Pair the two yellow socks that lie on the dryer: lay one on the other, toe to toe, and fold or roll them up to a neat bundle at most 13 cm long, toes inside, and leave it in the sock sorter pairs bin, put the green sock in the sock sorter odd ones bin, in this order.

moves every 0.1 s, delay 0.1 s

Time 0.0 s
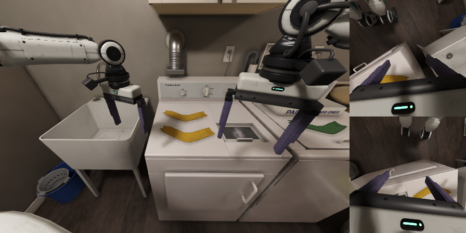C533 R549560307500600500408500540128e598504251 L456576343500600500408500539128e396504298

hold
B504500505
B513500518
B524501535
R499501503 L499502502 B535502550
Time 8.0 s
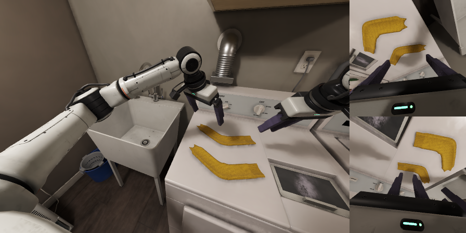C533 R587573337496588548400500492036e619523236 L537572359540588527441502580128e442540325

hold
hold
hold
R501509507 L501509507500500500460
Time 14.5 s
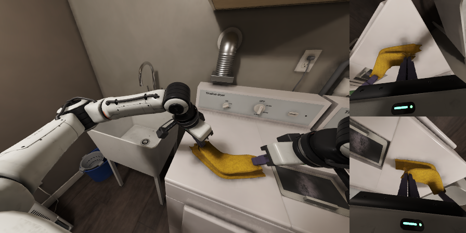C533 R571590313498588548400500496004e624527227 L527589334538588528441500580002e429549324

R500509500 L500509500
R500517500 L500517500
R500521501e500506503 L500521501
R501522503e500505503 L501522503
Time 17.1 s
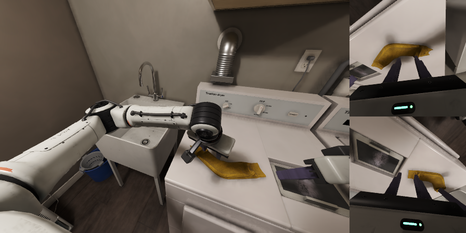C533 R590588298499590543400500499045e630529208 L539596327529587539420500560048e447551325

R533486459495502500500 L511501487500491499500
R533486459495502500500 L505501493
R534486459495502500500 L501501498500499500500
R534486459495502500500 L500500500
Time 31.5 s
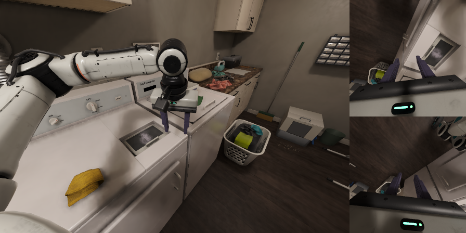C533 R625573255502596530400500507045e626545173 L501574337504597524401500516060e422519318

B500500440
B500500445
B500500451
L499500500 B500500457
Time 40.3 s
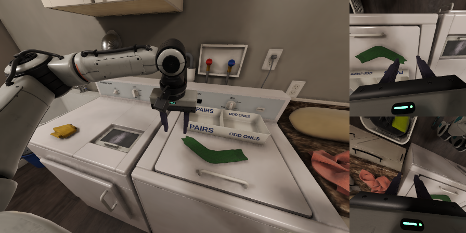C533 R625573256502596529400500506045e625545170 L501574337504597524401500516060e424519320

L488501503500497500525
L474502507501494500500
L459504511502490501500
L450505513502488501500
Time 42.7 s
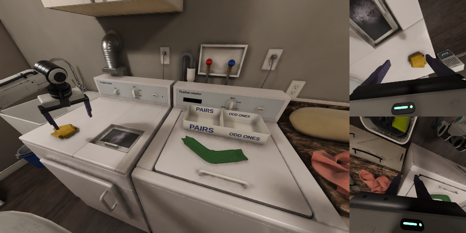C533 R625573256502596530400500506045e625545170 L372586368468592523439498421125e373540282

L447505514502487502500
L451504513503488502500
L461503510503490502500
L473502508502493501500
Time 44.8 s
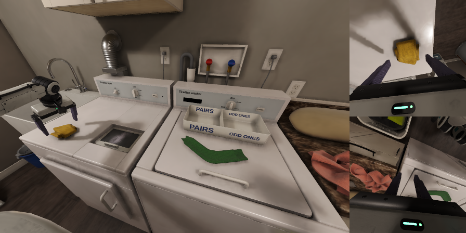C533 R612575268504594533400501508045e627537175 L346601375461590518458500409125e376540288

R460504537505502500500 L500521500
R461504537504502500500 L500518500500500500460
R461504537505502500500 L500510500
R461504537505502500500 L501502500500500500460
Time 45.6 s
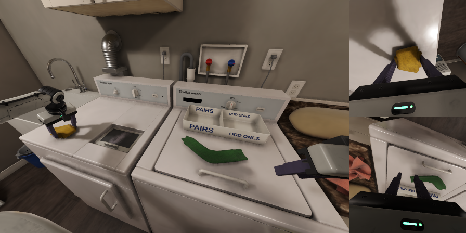C533 R578579299508590544401501515045e623509212 L346609375460590518458500409073e376542288

R461505538504502500500e475486550 L500502502500500500490
R461504537504502500500e471490548 L500503501500500500490
R460503537505502500500e469493545 L500503501500500500490
R460504538505502500500e467496543 L499503500500501499490
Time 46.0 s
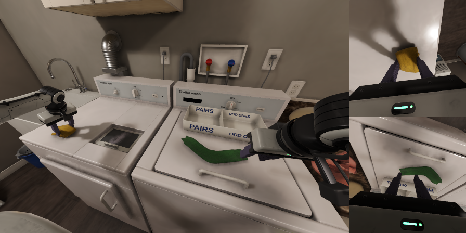C533 R561581315510587548402501519045e612503234 L346609376460590518458500409051e376542289

R461504538505502500500 L499503500500501499490
R462505536505502499500 L499503500500500500490
R468513530504501499500 L499503501500500500490
R476520523503501500500 L499503501500500500490
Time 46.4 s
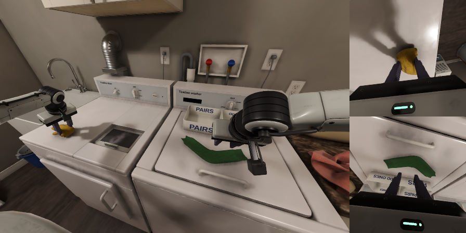C533 R544584330512584553402501522045e596502252 L346609375460590518458500409041e376542288

R488523514 L499503501500500500490
R496522505 L499503501500500500490
R500513501 L499503501500500500490
R500504501 L499503501500500500490
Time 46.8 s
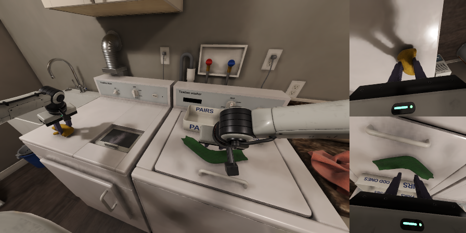C533 R540594334513583555403500523045e589508260 L346609375460590518458500409031e376542289

R500500501 L499503501500500500490
hold
L499503501500500500490
L500503501500500500490
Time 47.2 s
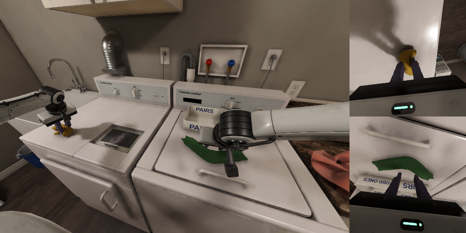C533 R540594335513583555403500523045e589508261 L346609375460590518458500409019e376542289

L500503501500500500490
L500503501500500500493
hold
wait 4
R499509501 L500491501
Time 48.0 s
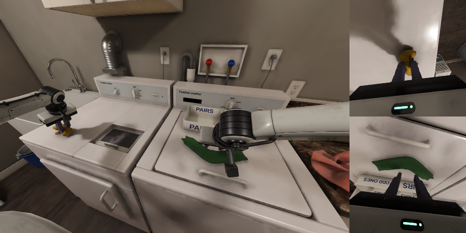C533 R540594335513583555403500523045e589508260 L346609375460590518458500409017e376542288

R499517501 L500479501
R499521500 L500468500
R499521500e495509507 L503465500500501500500
R499519500 L515466501500504500500
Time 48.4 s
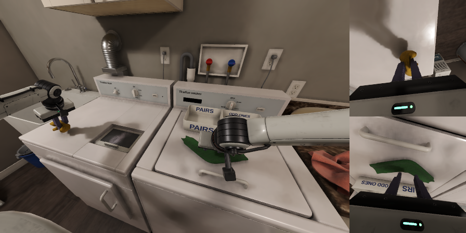C533 R540600335513583555403500523045e589511262 L346601375461590518458500409017e376541288

R499517500 L528471503500506500500
R500514500 L542481504500510500500
R501512500500500500489 L551492505499513500500
R500508500 L555497505499513500500
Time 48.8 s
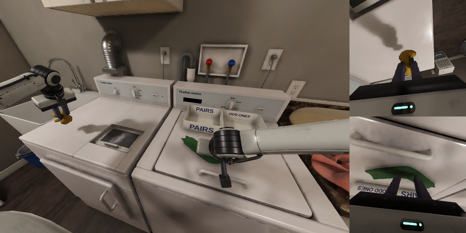C533 R539607335513583555403500523045e588515264 L358589376463590523449501414017e376540287

R500504500500500500490 L556498505500513500500
L556498506500514500500
R500503499500500500490 L556498506500514499500
R500503499499500500490 L556498505499514499500e509495511
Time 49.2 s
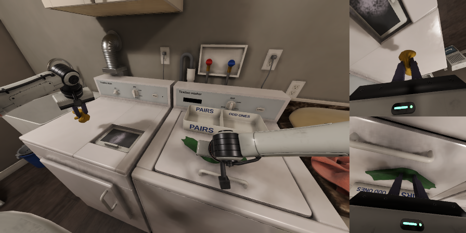C533 R540608335513582555403500523034e588516265 L382588379467590529433500425017e377540290

R500504499499499500490 L556497505499514499500e511495514
R500504499499499500490 L556496506500514499500e512495515
R500503499499500500490 L556497505500514500500e513496516
R500503499499500501490 L557497505500515500500
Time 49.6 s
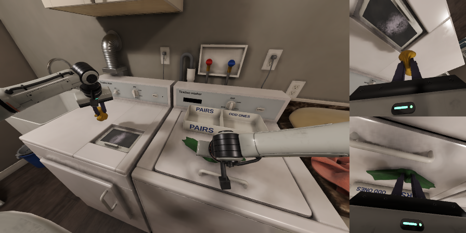C533 R540608335513582556402500522024e588516265 L406586381474590535420500440017e382538296

R500504499499500501490 L557498505500515500500
R500503499499500500490 L556497505500514499500
R499503499499500500493 L556497505500514499500
R499503499500500500493 L556498504500514500500e523495519
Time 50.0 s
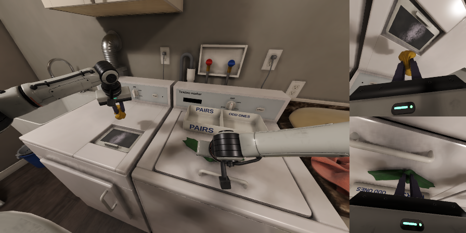C533 R540608335513582555403500522014e588516265 L431585383482590540409500458016e390536305

R499503499500500500493 L556497504500514500500e524493518
R500503499499500500495 L556496505500514500500e527493518
L556497505500514499500
L556497504500514499500
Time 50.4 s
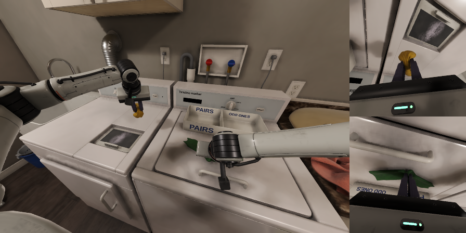C533 R539608335513582556403500522004e587516265 L455584385490590542403500478016e401534313

L556497504500514500500
L557497504500515500500
L557497504500515499500
L556497504501514499500e535495510
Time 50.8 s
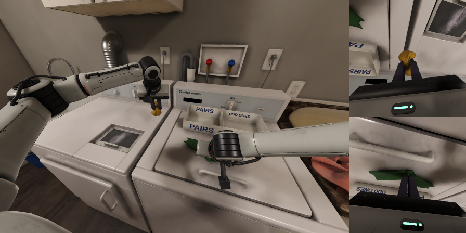C533 R539608335513582555403500522004e587516265 L480582386499590543400499498016e416533320

L556497504501514500500e537495508
L556497504501514500500e540497507
L557497503500514499500e542498505
L556497503500514499500
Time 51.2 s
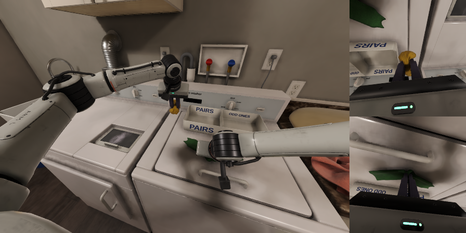C533 R539608335513582555403500522004e587516265 L504581388508590543402500519016e433531324

L556497504501514500500
L555497504501514500500
L551497503501513499500
L540498502500510499500
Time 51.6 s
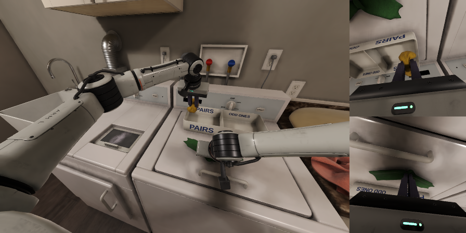C533 R539608335513582555403500522004e587516265 L529580389516590540408500538016e454531324

L528499502500507500500
L515499501501504500500
hold
L499500501
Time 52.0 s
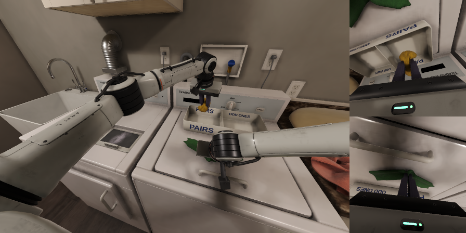C533 R539608335513582556403500522004e587516265 L542579389521590538412500548016e467531321

hold
hold
hold
L500500500500501500500
hold
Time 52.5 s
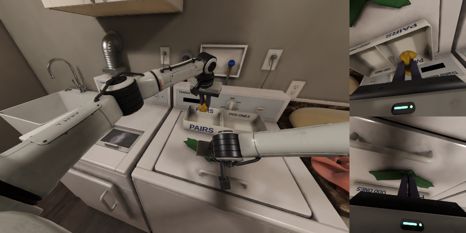C533 R539608335513582556403500522004e587516265 L541579390521590538412500548016e467531321

R500502499 L501501501
R502494498 L502508504
R505482496 L503517507
R507468496 L503525510
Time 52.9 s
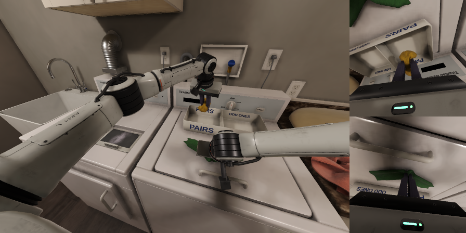C533 R540607334513582555403500522004e588515264 L542580390521590538413500549016e468532321

R509459495 L503530511
R510454494 L502533508
R511454494 L502535503
R513455496e511479477 L501532501e499513501
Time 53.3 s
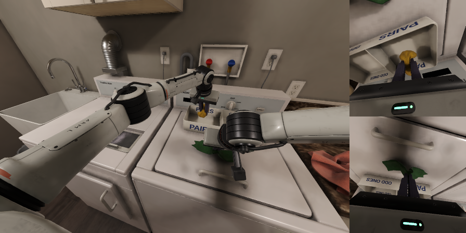C533 R543591332513582555402500522004e593506257 L543593394521590538413500549016e472538320

R516456498e511481477 L500527500
R522459502500500500500e513488478 L499521500
R528464506e515494480 L500518500500500500524
R535471510e516500483 L500511500
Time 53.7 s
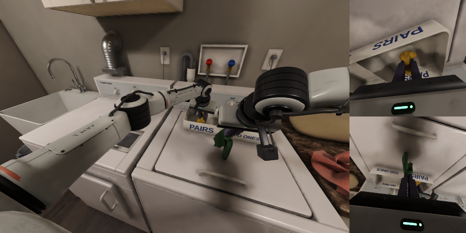C533 R551572332512583555402500522004e598499247 L543605394521590538413500549016e472543320

R539478514e516503486 L500503500500500500540
R541482516e514506489 L500501500500501500540
R542484517e512506491 L500502500499501500540
R542484516 L500501500499500500540
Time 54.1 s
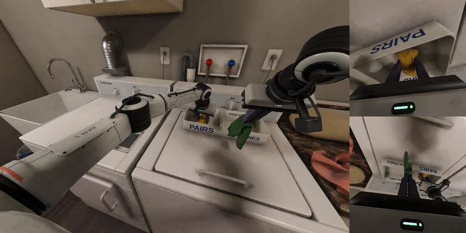C533 R567561337512583555402500522004e605500241 L543607394521590539413500548051e472545320

R542484516 L500499500500500500530
R541484516 L500499500
R540484516
R533487513
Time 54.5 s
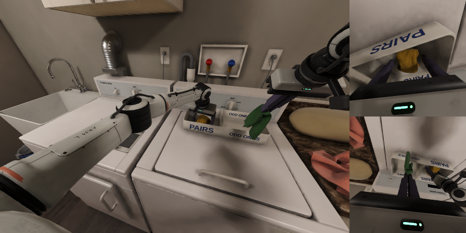C533 R585554344512583555402500522004e608503239 L543608394521590538413500549100e472545320

R525491510
R514494506
hold
hold
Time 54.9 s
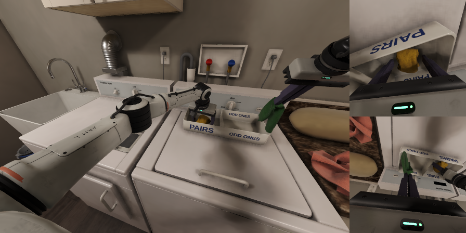C533 R596550348512583555402500522004e609505240 L543608394521590538413500549100e472545319

R500500500500499500500
hold
hold
L499500499
